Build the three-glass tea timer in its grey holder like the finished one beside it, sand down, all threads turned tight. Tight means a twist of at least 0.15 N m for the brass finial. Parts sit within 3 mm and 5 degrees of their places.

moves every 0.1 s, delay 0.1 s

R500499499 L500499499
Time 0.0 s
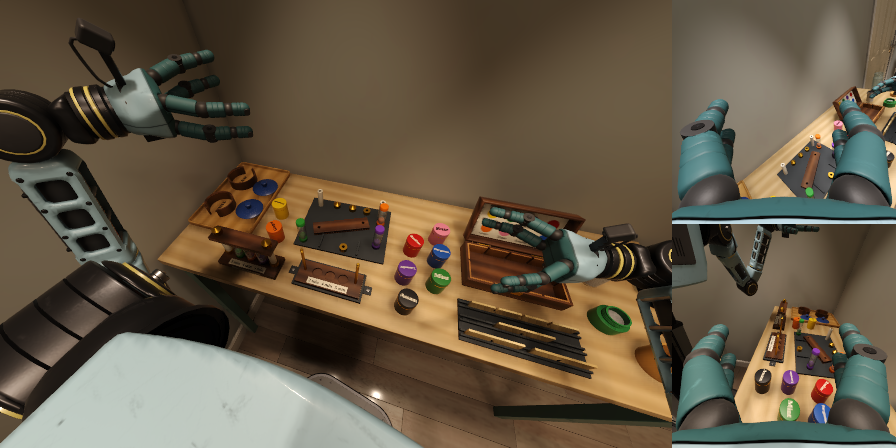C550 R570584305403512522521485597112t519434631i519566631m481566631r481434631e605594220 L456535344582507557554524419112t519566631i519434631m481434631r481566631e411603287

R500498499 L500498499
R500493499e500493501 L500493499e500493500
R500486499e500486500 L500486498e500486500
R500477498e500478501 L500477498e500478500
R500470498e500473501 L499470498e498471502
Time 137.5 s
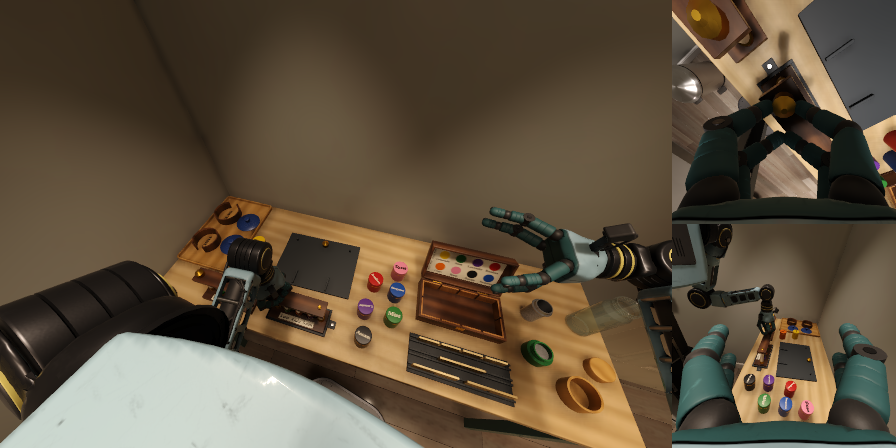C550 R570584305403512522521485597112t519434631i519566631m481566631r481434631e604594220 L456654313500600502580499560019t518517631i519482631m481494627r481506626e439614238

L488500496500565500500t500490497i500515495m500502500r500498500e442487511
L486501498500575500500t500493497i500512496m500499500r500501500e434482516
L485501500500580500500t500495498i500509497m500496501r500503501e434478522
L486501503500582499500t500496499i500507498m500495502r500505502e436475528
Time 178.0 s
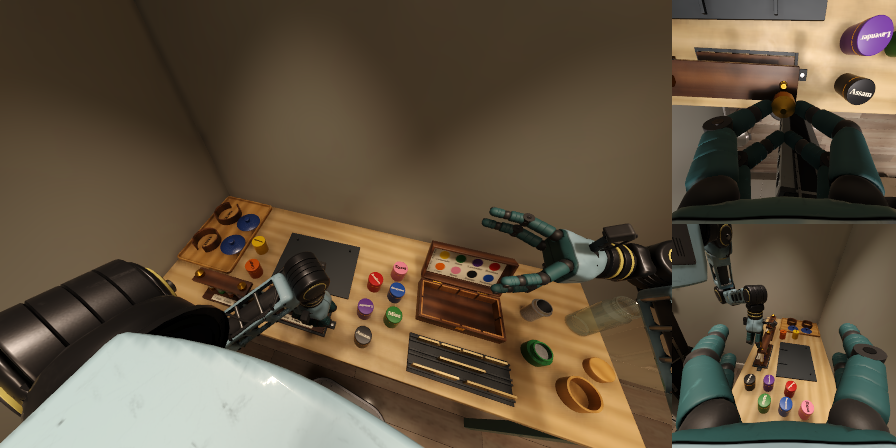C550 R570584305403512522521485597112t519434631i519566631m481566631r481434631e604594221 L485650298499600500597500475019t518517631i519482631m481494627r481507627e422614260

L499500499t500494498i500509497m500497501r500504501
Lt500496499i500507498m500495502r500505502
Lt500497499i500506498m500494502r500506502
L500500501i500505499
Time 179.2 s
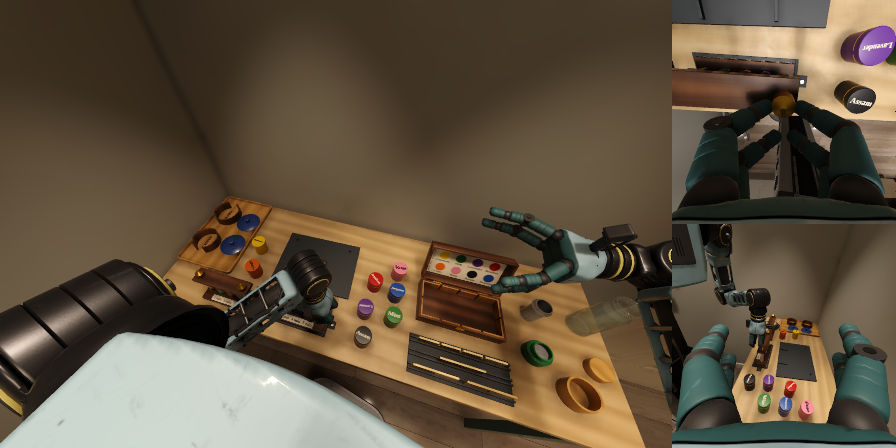C550 R570584305403512522521485597112t519434631i519566631m481566631r481434631e604594220 L486652301500600499597500476020t518518631i519481631m481490628r481511629e423615261

L499505499t500494499i500509497m500501500r500499500
L499504499t500492498i500512496m500505499r500495499
L499503499i500513495m500506498r500494498
Lt500493498i500511496m500503499r500497499
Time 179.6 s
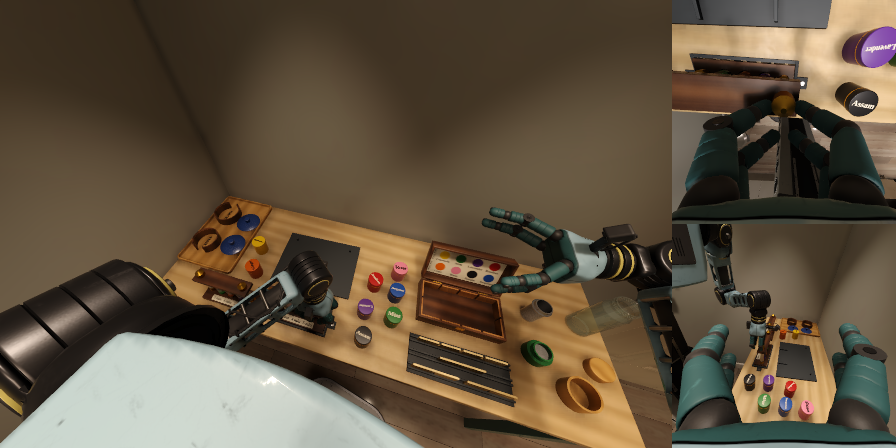C550 R570584305403512522521485597112t519434631i519566631m481566631r481434631e604594220 L486654301500600500597500476020t518517631i519481631m481489629r481512629e423615260

Lt500495498i500509497m500498500r500502500
Lt500497499i500507498m500495502r500505502
Li500506498m500494502r500506502
Lt500498500i500505499
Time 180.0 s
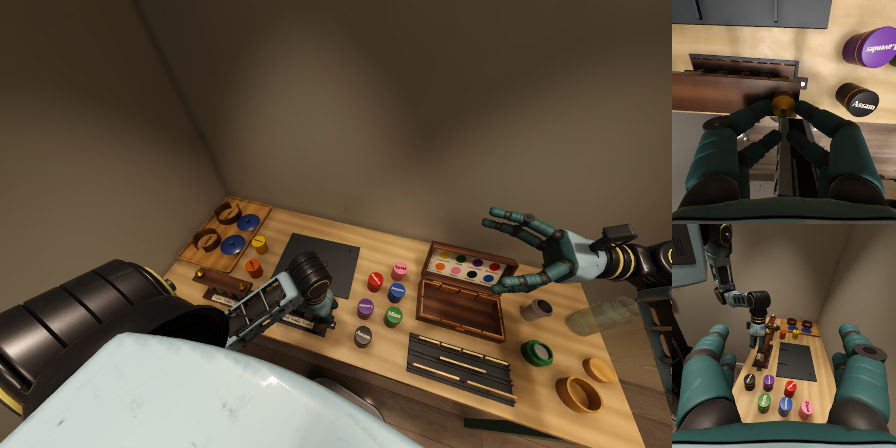C550 R570584305403512522521485597112t519434631i519566631m481566631r481434631e604594220 L486654301500600500597500476020t518517631i519481631m481490629r481511629e423615260

Lt500497499i499506498
L499501500500502500500t500496499i499507498m500501500r500499500
L497501500500515499500m500501500r500499500
L494500502500533499500
L492500504500553499500e473487535
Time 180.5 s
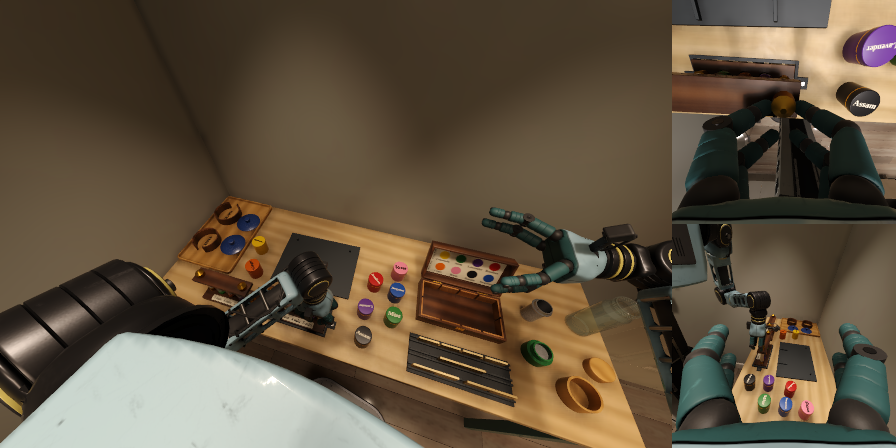C550 R570584305403512522521485597112t519434631i519566631m481566631r481434631e604594220 L486654301500600500596500473020t518517631i519481631m481487630r481514630e423615261

L491500507500568500500e469482545
L491500509500577500500e470477551
L493500511500581500500t500497499i499506499m500499500r500501500
L495500512500583500500t500498499i499505499m500498500r500502500
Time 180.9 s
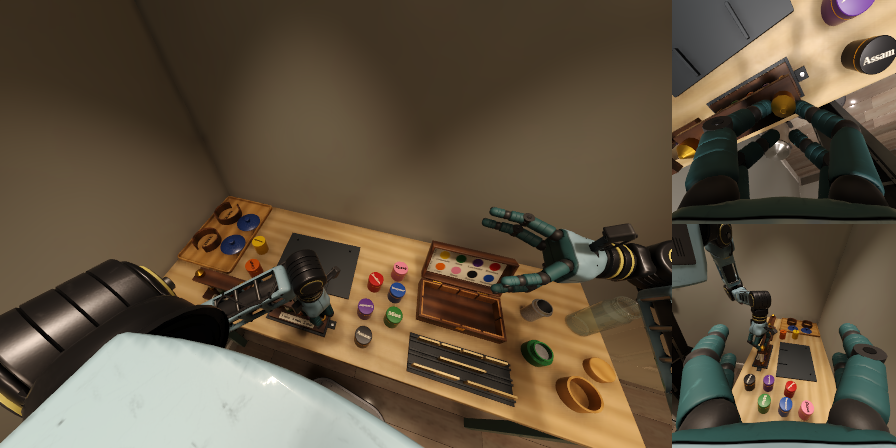C550 R570584305403512522521485597112t519434631i519566631m481566631r481434631e605594220 L484654303500600500562500422020t518517631i519481631m481488630r481513630e414610272

L498500512500583500500i499505499
L500500511500583500500
L503500511499583500500t500496499i499509497m500502499r500498499
L506500510499583500500t500494498i499513496m500506498r500494498
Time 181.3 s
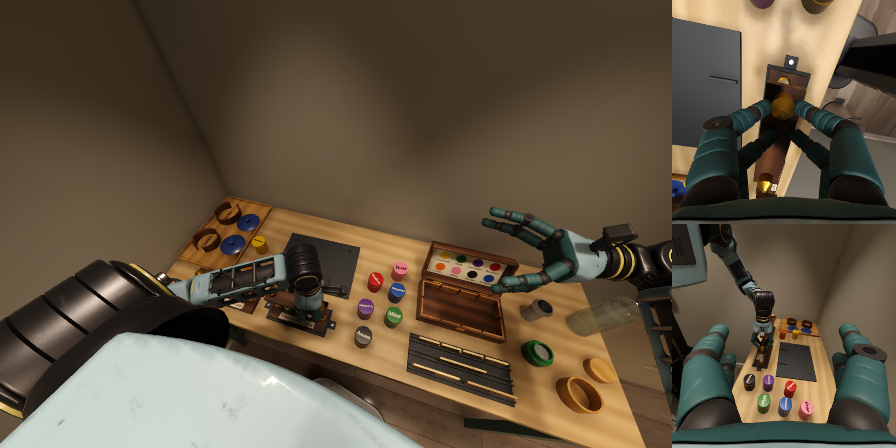C550 R570584305403512522521485597112t519434631i519566631m481566631r481434631e604594220 L483654307500600501479501402020t518517631i519481631m481486630r481515630e409602286

L508499508499584500500t500493498i499514495m500508498r500492498
L510499506500584500500i499514495
L512499503500584500500t500494498i499512496m500502499r500498499
L513499500500583500500t500496499i499509497m500498501r500502501
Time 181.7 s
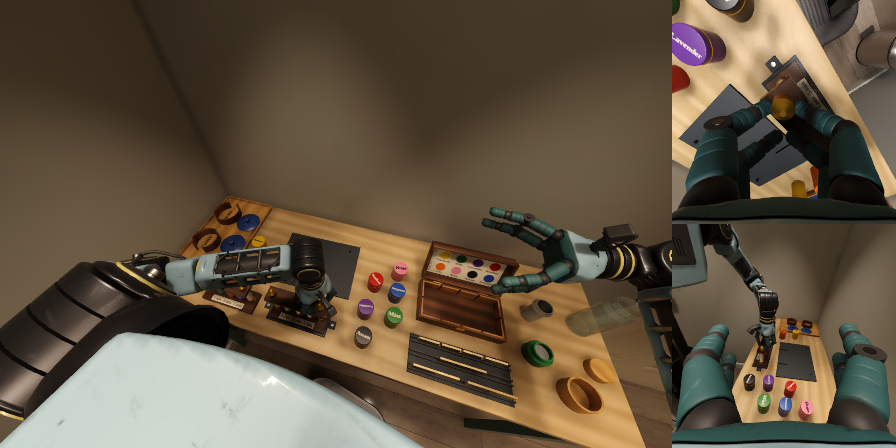C550 R570584305403512522521485597112t519434631i519566631m481566631r481434631e605594220 L485655310500600500411500454019t518516631i519482631m481492628r481509628e410597296

L513499498500583500500t500497500i499507498m500495502r500505502
L512499495500583500500i499505498m500494502r500506502
L511500492500584500500t500498500i499504499
L509500490500584500500i499504499m500496501r500504501
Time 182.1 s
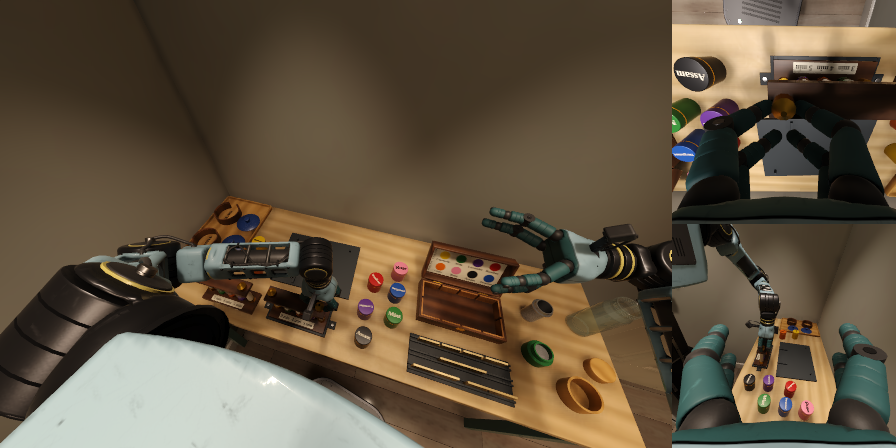C550 R570584305403512522521485597112t519434631i519566631m481566631r481434631e604594220 L489655310500600500408500539019t518517631i519482631m481489629r481512629e413594303

L506500488499584500500i499503499m500497501r500503501
L504500486499584500500i499502499m500497501r500503501
L501500486499584500500
L499499485500584499500t500498499
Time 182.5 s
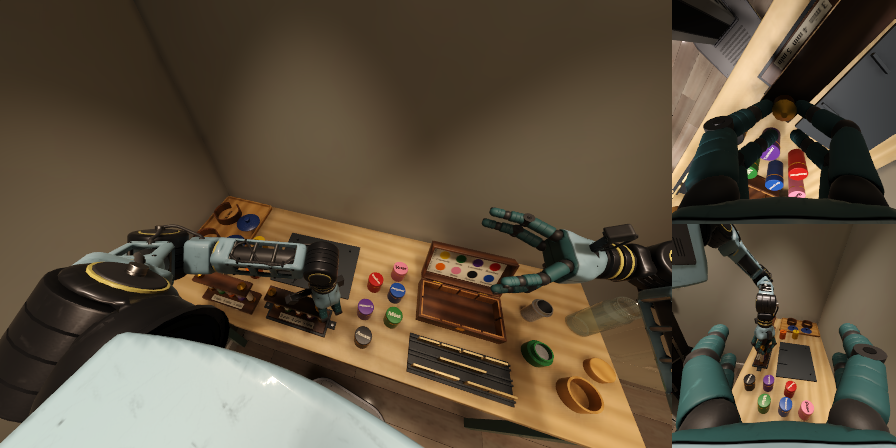C550 R570584305403512522521485597112t519434631i519566631m481566631r481434631e604594220 L491655307500600500472500596021t518518632i519481631m481485630r481515630e416591308

L496499486500582499500
L494500488500575499500t500496499i499503500m500501500r500499500
L493500490500564500500t500494498i499506499m500504499r500496499
L495500493500543500500t500492497i499509497m500507497r500493497
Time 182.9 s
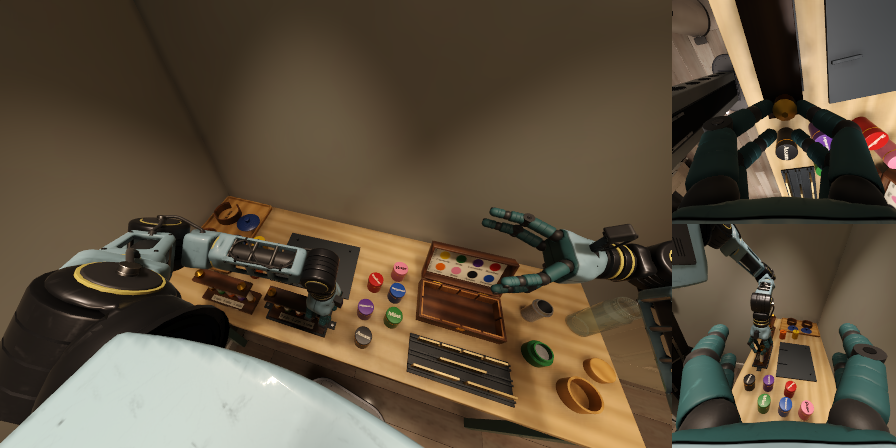C550 R570584305403512522521485597112t519434631i519566631m481566631r481434631e604594220 L491655303500600500556500583021t518519632i519482631m481484631r481517631e416588311

L497500496500524500500m500506498r500494498
Lt500494498i499507498m500502499r500498499
L499499498t500496499i499505499m500498501r500502501
hold
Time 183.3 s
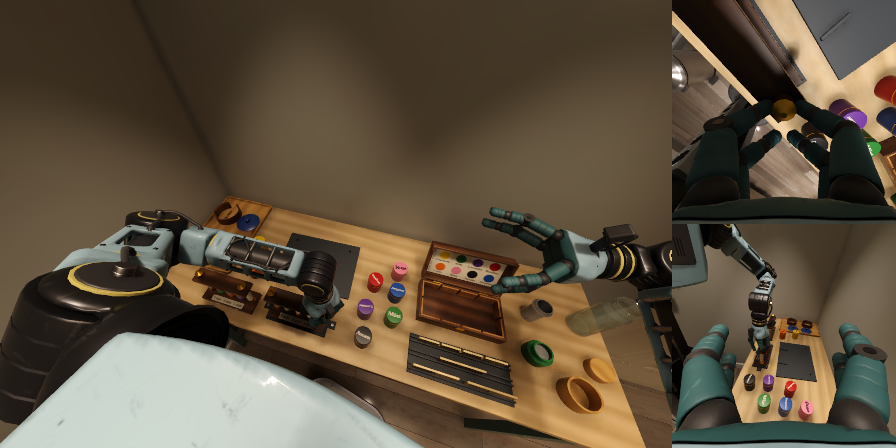C550 R570584305403512522521485597112t519434631i519566631m481566631r481434631e604594220 L490655302500600500582500557019t519517631i519482631m481490629r481511629e415586312

hold
Lt500497499i500504499m500499500r500501500
Lt500499500i500501500m500501500r500499500
Lt500501500i500499500m500500499r500500499
Lt500503500i500497500m500498500r500502500
Lt500504500i500495500m500495500r500505500
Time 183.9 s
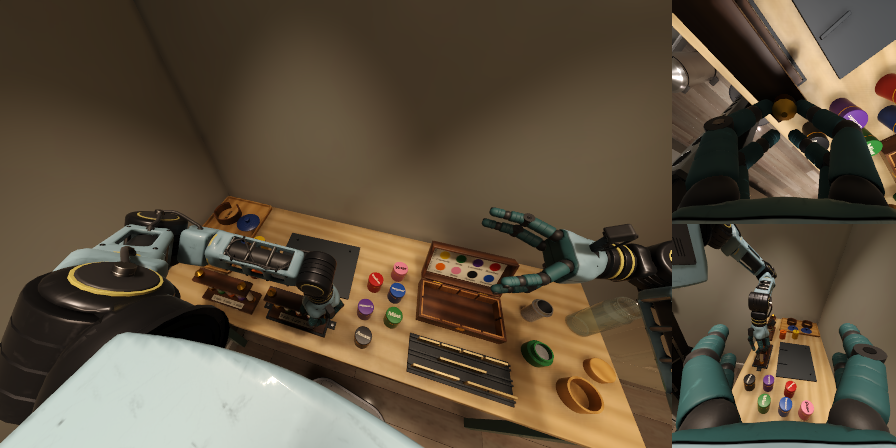C550 R570584305403512522521485597112t519434631i519566631m481566631r481434631e604594220 L490654301500600500583500556022t519519631i519481631m481488629r481513629e415586312

Li500496499m500496500r500504500
Li500498500
Lm500496501r500503501
Lm500495501r500504501
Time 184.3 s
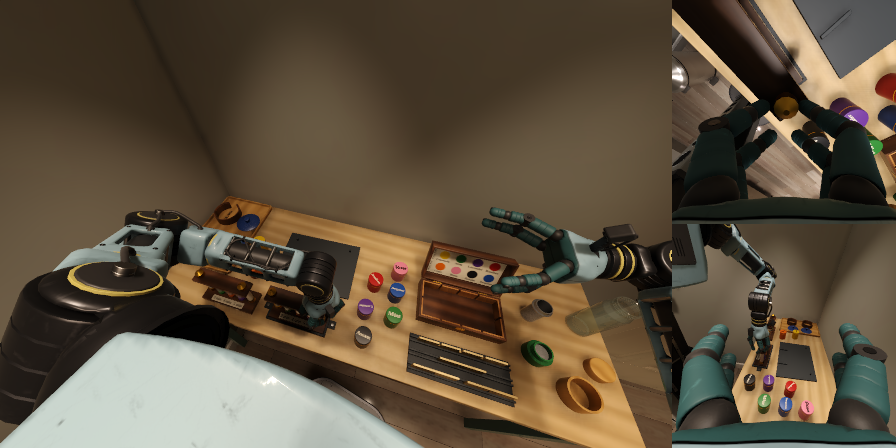C550 R570584305403512522521485597112t519434631i519566631m481566631r481434631e604594220 L490654301500600500583500556029t519523632i519477631m481484629r481517629e415586312

L499498500m500495502r500505502
L500497500500498501500m500496501r500504501
L501497501500485501500m500497501
L504497503500468500500
L505499506500448500500r500501500
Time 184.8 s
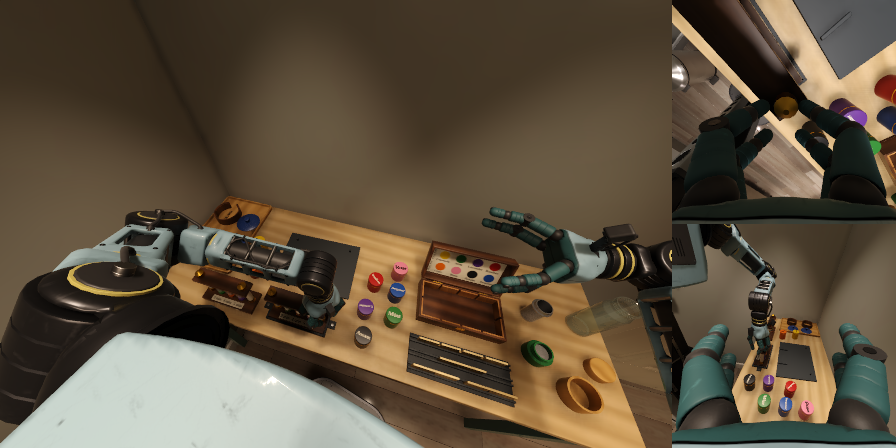C550 R570584305403512522521485597112t519434631i519566631m481566631r481434631e604594220 L490654302500600500581500559029t519523632i519477631m481479631r481521631e415586312

L505499508500433500500
L504500510500424500500
L502500512500419500500
L499500512500418500500
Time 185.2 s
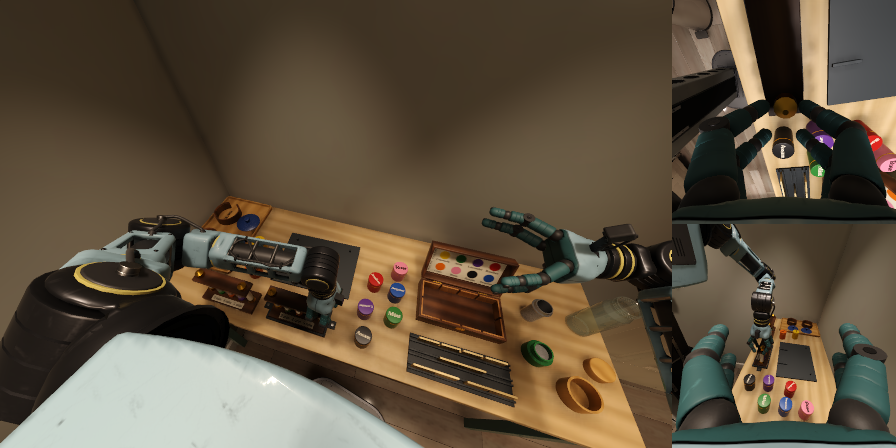C550 R570584305403512522521485597112t519434631i519566631m481566631r481434631e604594220 L491654304500600500532500595029t519523632i519477631m481478631r481522631e416589311

L496500512500417500500
L493500511500417500500
L491500509500417500500
L489500507500417501500
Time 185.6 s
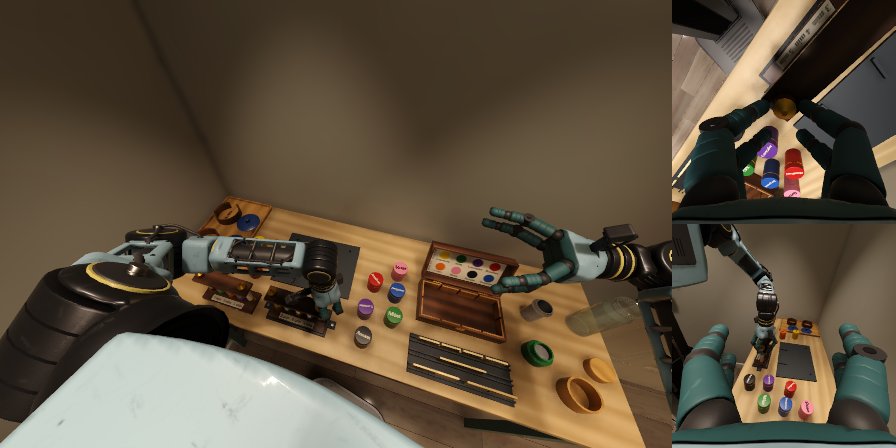C550 R570584305403512522521485597112t519434631i519566631m481566631r481434631e604594220 L491654308500600500448501585029t519523632i519477631m481478631r481522631e415592307

L488499505500417501500
L487499502500417501500
L486499499501417500500
L486500496501417500500
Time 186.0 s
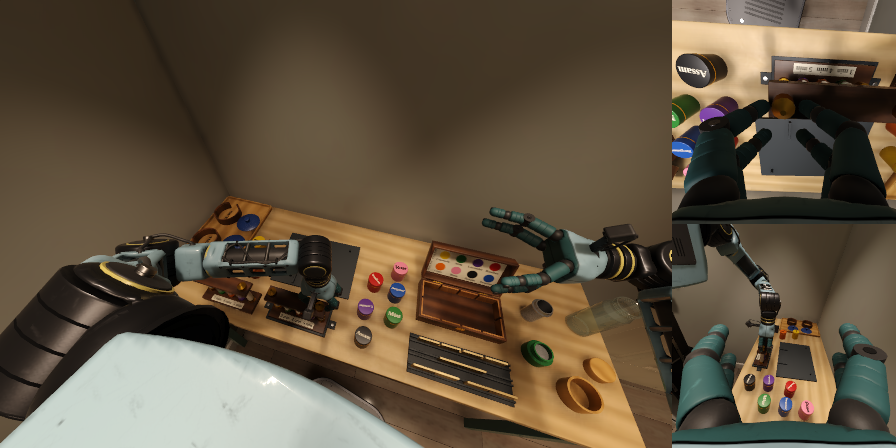C550 R570584305403512522521485597112t519434631i519566631m481566631r481434631e604594220 L488654310500600499401500514029t519523632i519477631m481478631r481522631e412594302

L487500494501418500500
L489500491500418500500e494515471
L491500489500417500500
L493500487500417500500
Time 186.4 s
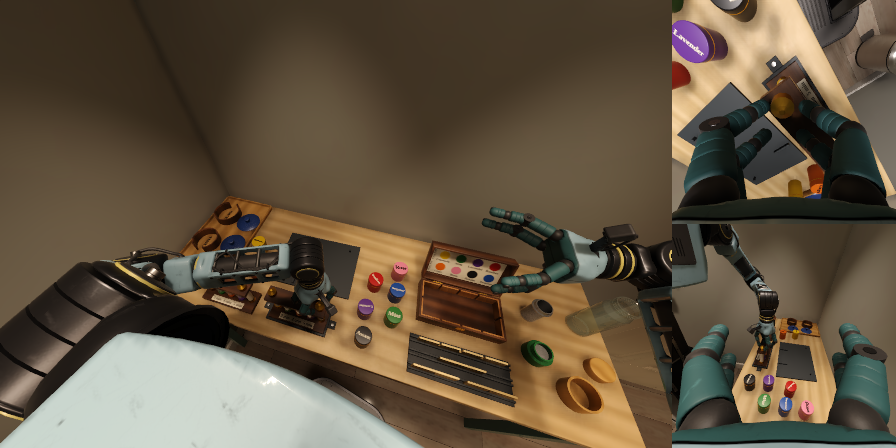C550 R570584305403512522521485597112t519434631i519566631m481566631r481434631e605594220 L484654309500600500426500433029t519523632i519477631m481478631r481522631e409597295

L496500486500417501500
L498500486500417501500
L501500486500417501500
L504500487500417500500
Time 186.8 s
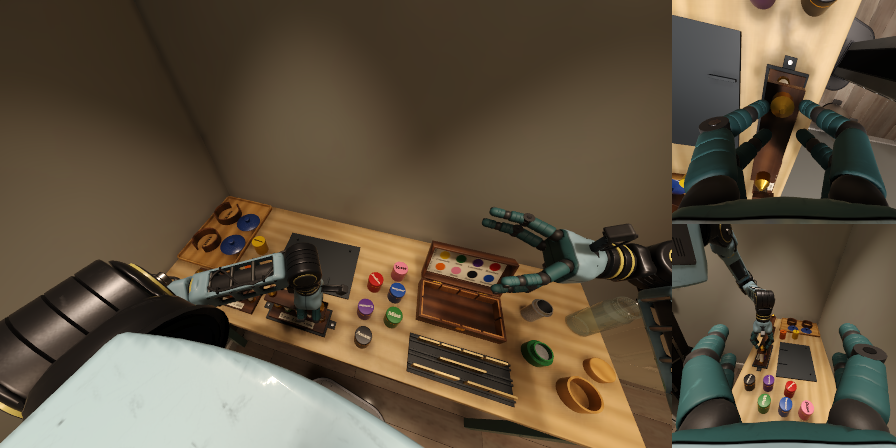C550 R570584305403512522521485597112t519434631i519566631m481566631r481434631e605594220 L483654305500600500504500400029t519523632i519477631m481478631r481522631e409603284

L507500489500417500500
L509500490500417500500
L510499492500419501500e538521453
L510499495500426501500e538517459
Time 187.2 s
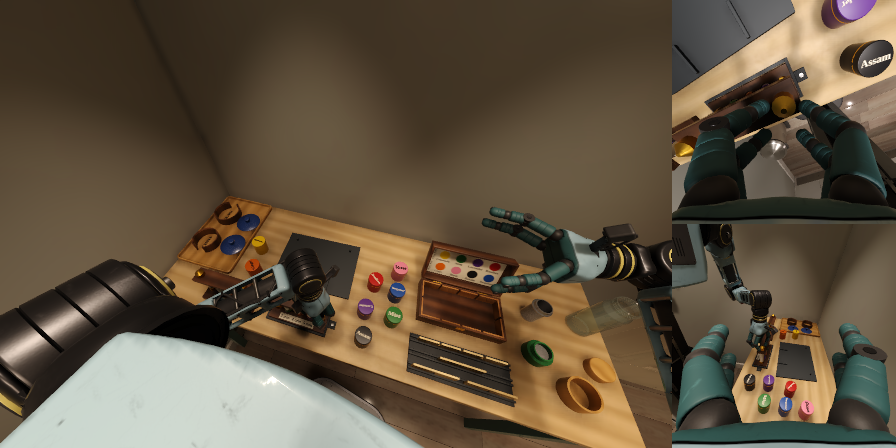C550 R570584305403512522521485597112t519434631i519566631m481566631r481434631e605594220 L485654302501600499580499439029t519523632i519477631m481478631r481522631e416611269

L509499497500437501500e535512467
L506500498501457501500
L503500499501476501500
hold
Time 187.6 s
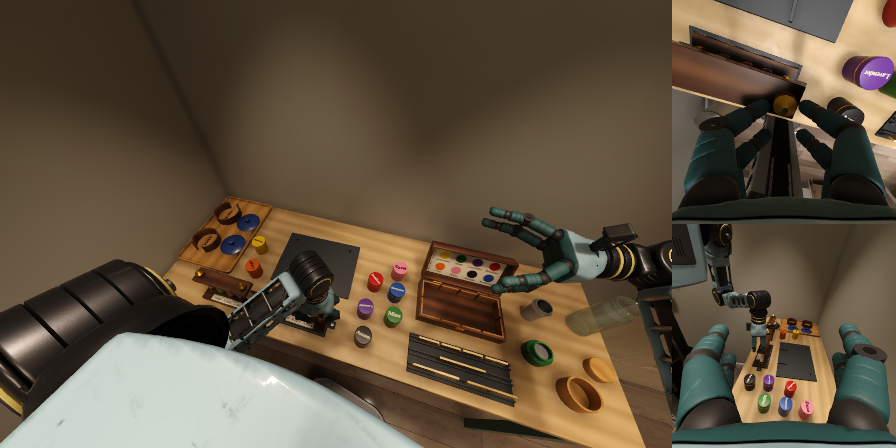C550 R570584305403512522521485597112t519434631i519566631m481566631r481434631e604594220 L487653301500600499600500506029t519523632i519477631m481478631r481522631e427616257

hold
L499500500500499500500
hold
Lt500494500i500506500m500505500r500495500
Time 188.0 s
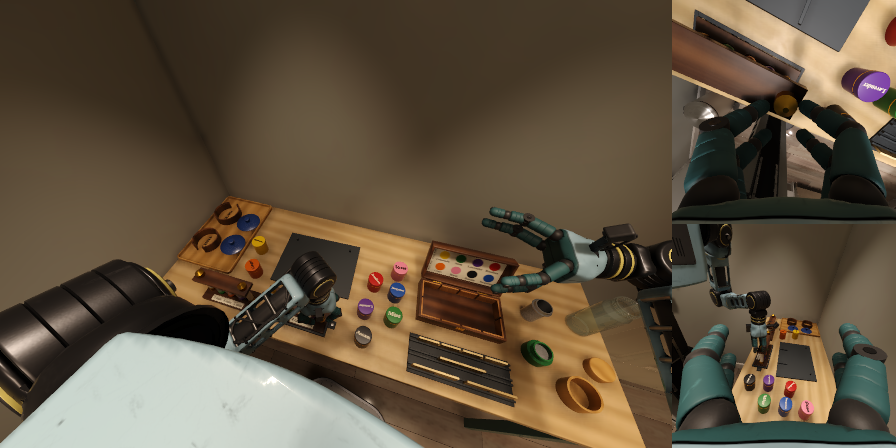C550 R570584305403512522521485597112t519434631i519566631m481566631r481434631e604594220 L488654301500600500599500515029t519523632i519477631m481478631r481522631e428616256

hold
hold
L499500499t500497498i500504498m500503499r500497499
Lt500493497i500510496m500508497r500492497
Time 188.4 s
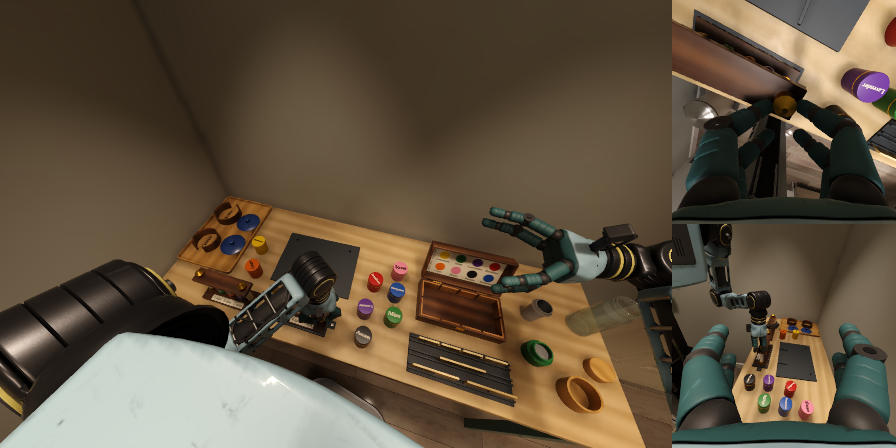C550 R570584305403512522521485597112t519434631i519566631m481566631r481434631e604594220 L488654301500600500599500515022t519520632i519481632m481482631r481518631e428616256

Lt500491496i500513494m500511495r500489495
L498499499500503500500t500490496i500514494m500512495r500488495
L497499499500515500500t500486495i500518492m500513494r500488495
L494499499500531499500i500518492
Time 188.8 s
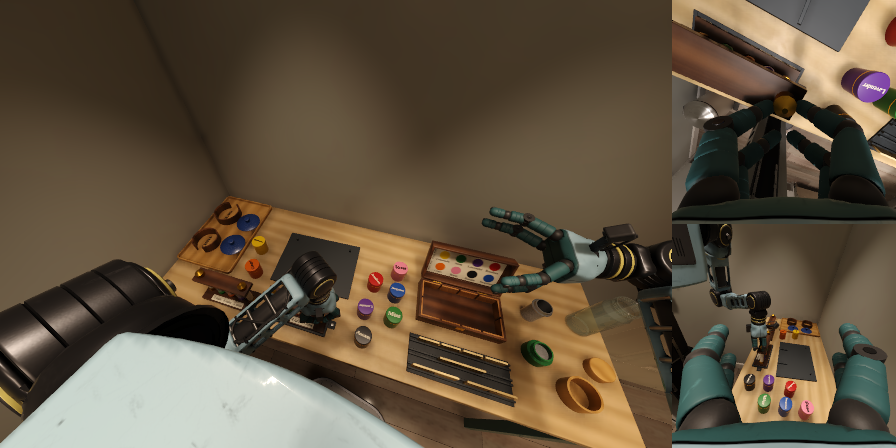C550 R570584305403512522521485597112t519434631i519566631m481566631r481434631e604594220 L488654301500600500599500515020t519519631i519483630m481491627r481509627e428616256

L491499501500550499500t500485495i500520492m500508497r500492497
L489500502500564499500t500486495i500519492m500506497r500494497e465486540
L489500505500573500500t500488496i500518493m500505498r500495498e464482547
L490500507500577500500i500517494m500504499r500496499e466479550
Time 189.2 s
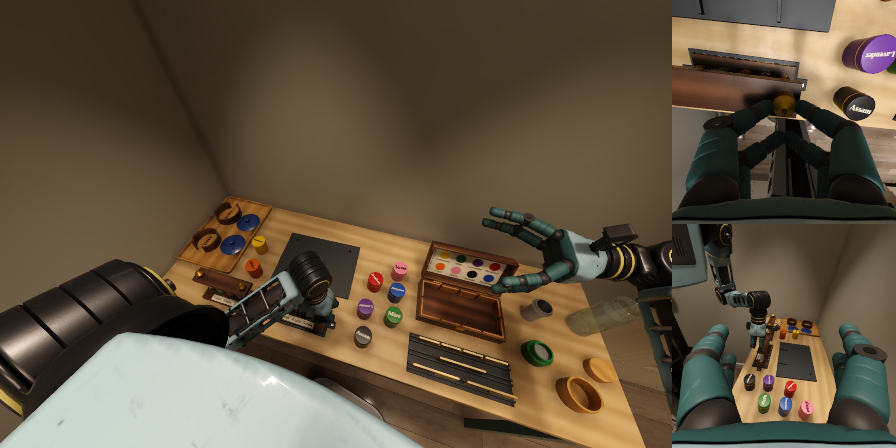C550 R570584305403512522521485597112t519434631i519566631m481566631r481434631e604594220 L486654301500600500596500473019t519518631i519482631m481494626r481506626e422614263

L491500509500578500500t500490497i500516495m500502500r500498500e471476549
L493500510500578500500t500491498i500515495m500501500r500499500e476475548
L495500511499578500500t500493498i500513495m500501500r500501500
L498500512499579500500t500494498i500511496m500498500r500502500
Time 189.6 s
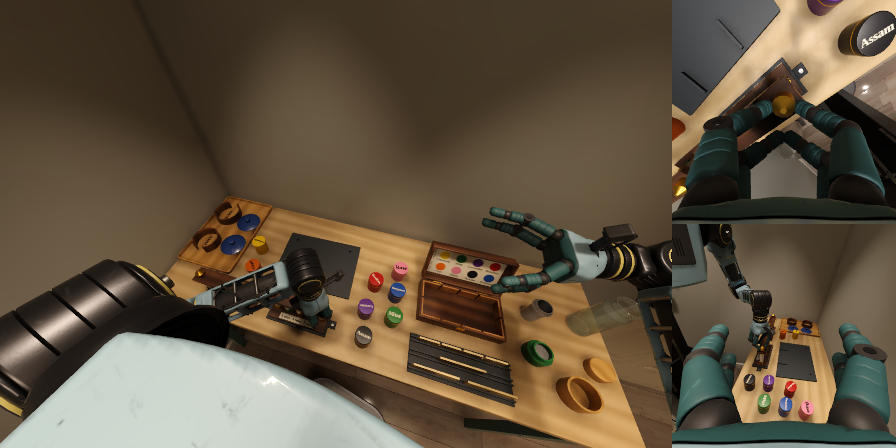C550 R570584305403512522521485597112t519434631i519566631m481566631r481434631e605594220 L484654304500600501546501411020t519517631i519482631m481493627r481507627e412607278

L501500512499579500500t500496498i500509497m500496501r500504501
L504500511499579500500t500497499i500507498m500494502r500505502
L506500510500579500500m500496502
L508500508500579500500t500493498i500512496m500501500r500499500
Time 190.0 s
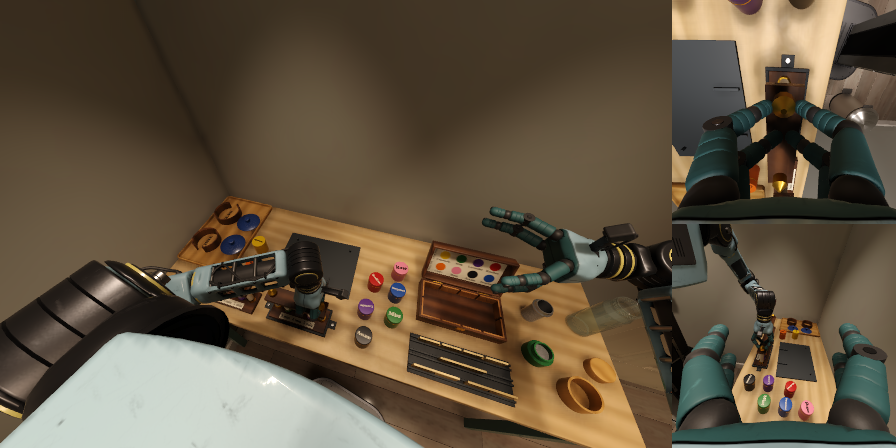C550 R570584305403512522521485597112t519434631i519566631m481566631r481434631e605594220 L483654307500600500464500407021t519518631i519482631m481491628r481510628e409600290

L510500506500579500500t500491497i500516494m500507497r500493497
L511500504499579500500t500490497
L512500501499579500500r500495498
L512500499500579500500t500491498i500514496m500502500r500499500
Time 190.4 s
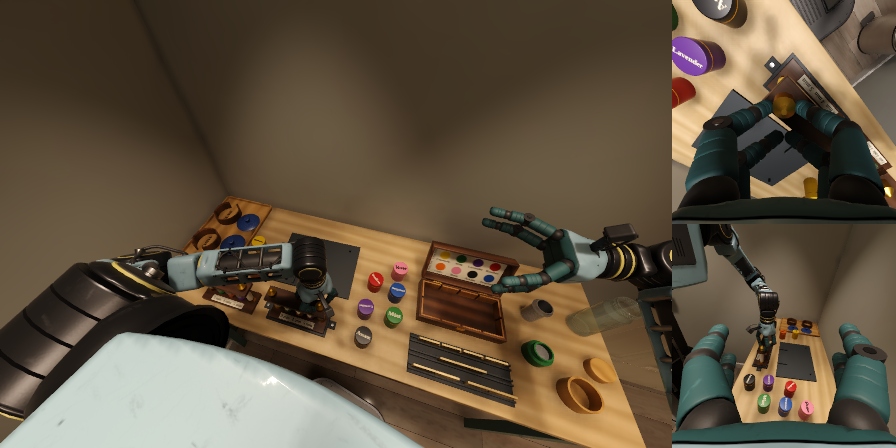C550 R570584305403512522521485597112t519434631i519566631m481566631r481434631e605594220 L486654310500600500407500464020t519518631i519482631m481493627r481507627e410596298

L512500496500579500500t500492498i500513496m500501500
L511500494500579500500i500512496m500499500r500500501
L510500492500579500500t500494498i500510497m500498501r500502501
L508500490500579500500t500495499i500508498m500496502r500504502
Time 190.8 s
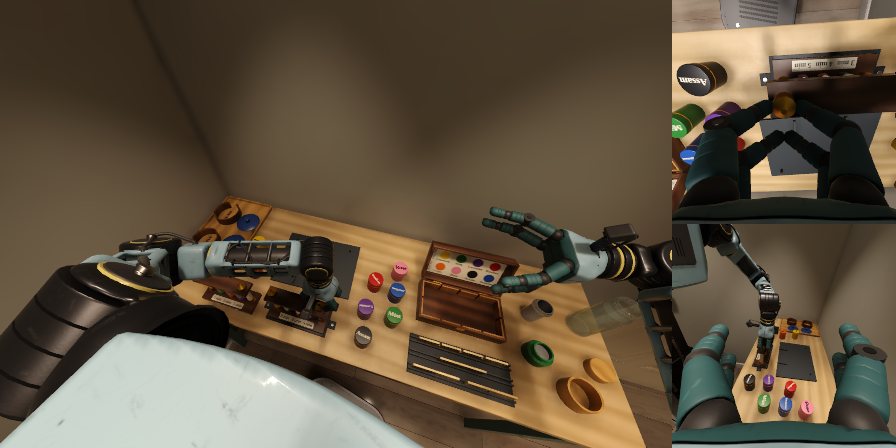C550 R570584305403512522521485597112t519434631i519566631m481566631r481434631e604594220 L489654310499600500411499545020t519518631i519482631m481493627r481508628e413593304

L506500488500579499500t500496499i500506498m500495502r500505501
L503500487499579500500t500497499m500495501r500505501
L501500486499579500500i500505499m500495501r500505501
L499500486500579500500m500497501r500503501
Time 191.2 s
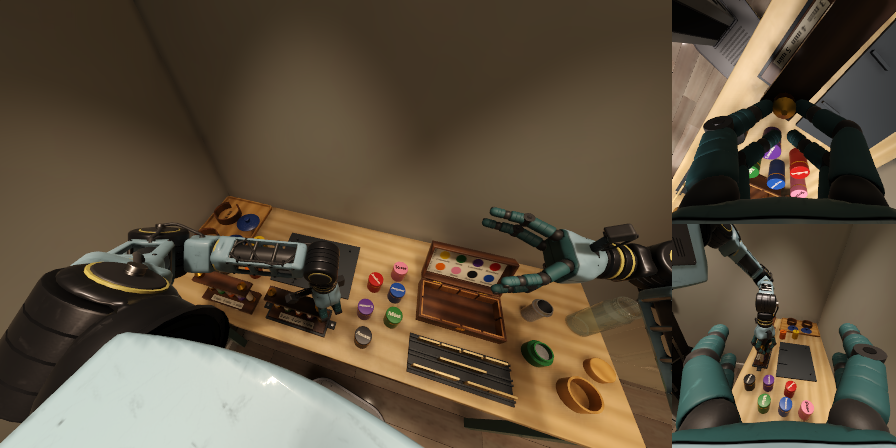C550 R570584305403512522521485597112t519434631i519566631m481566631r481434631e604594220 L492654307500600500474500596021t519519631i519482631m481489629r481512629e416591309

L496500487500579500500t500493498i500509497m500503499r500497499
L494500488500579500500t500490497i500514495m500508497r500492497
L491500489500579500500t500489496i500516494m500510496r500490496
L490500491500577500500i500515494m500507497
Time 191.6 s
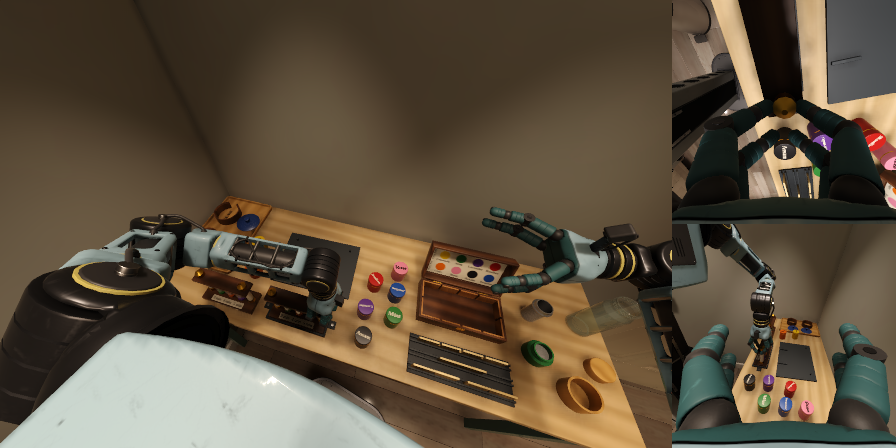C550 R570584305403512522521485597112t519434631i519566631m481566631r481434631e604594220 L491654303500600500554500584020t519518631i519482631m481489629r481512629e416587312

L490499493499570500500t499491497i500513495m500502499r500498499
L490499496499560500500t499493498i500511496m500499501r500501501
L493499497499541500500i500510496m500498501r500502501
L495500498500524500500t500494499i501510497m500497502r500503502
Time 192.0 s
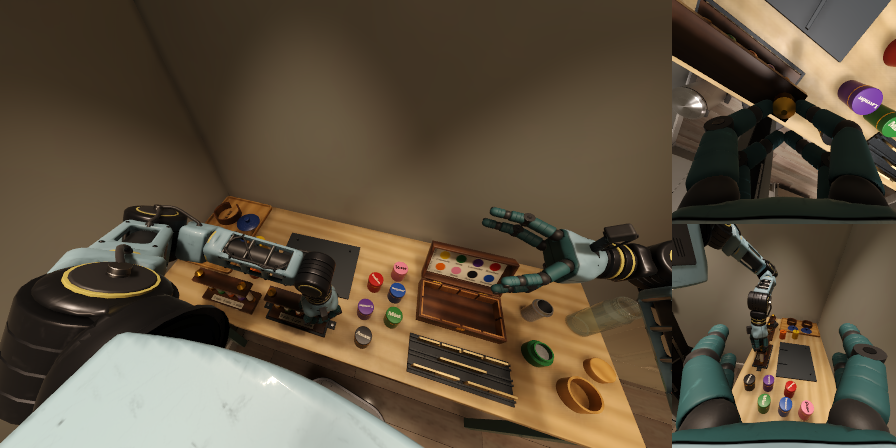C550 R570584305403512522521485597112t519434631i519566631m481566631r481434631e604594220 L488654301500600500597500523020t519518631i519482631m481493627r481507627e415583314

Li500509497m500497501
Lt500495499i500508498m500497501r500503501
Li500507498m500497501r500503501
Lt500496499i500505498m500496501r500504501
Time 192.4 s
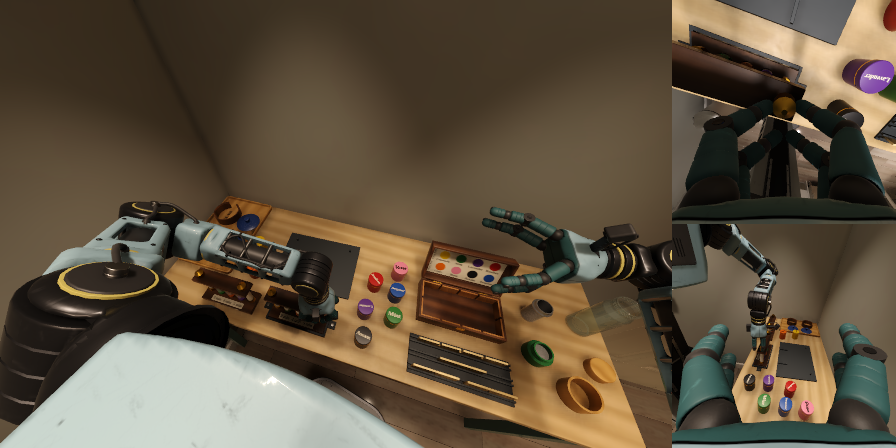C550 R570584305403512522521485597112t519434631i519566631m481566631r481434631e604594220 L487654301500600500600500502020t519518631i519482631m481490629r481510629e414582314

Lt500498499i500504499m500497501
Lt500499500i500501500m500501500r500499500
Lt500501500i500499500m500501499r500499499
Lt500503500i500497500m500499500r500501500
Lt500505500i500495500m500496500r500504500
hold
Lt500502500i500498500m500494501r500506501
